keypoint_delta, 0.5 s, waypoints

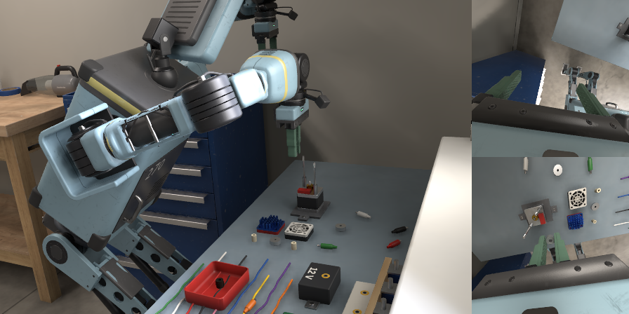R 110 420 1223, -1 100 0, -43 -1 -90, 16. L 84 257 1657, 0 100 0, -33 0 -94, 110. Base. Camera 599, -3 33 94, 100 9 0

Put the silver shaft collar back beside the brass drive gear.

R539558526499501496504501505 L500500500500501500500501500 B500500500
